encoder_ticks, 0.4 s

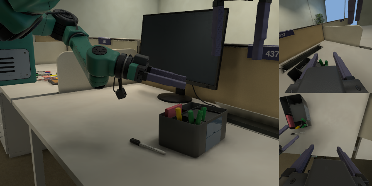R joints 133 67 -114 100 109 -103 31, 447 -348 307, 0 0 -100, 0 -100 0, 80. L joints 88 18 -121 108 -22 -48 114, 474 -177 217, 69 -69 -23, -71 -70 -6, 52. Torso joints 717. Camera 3 -652 346, 56 79 -24, 82 -58 0
3564,2810,749,3181,3284,874,2403,80,3048,2258,671,3280,1799,1500,3345,52,717

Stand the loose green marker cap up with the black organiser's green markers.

3564,2810,749,3180,3283,874,2403,80,3059,2288,669,3334,1802,1478,3330,52,717
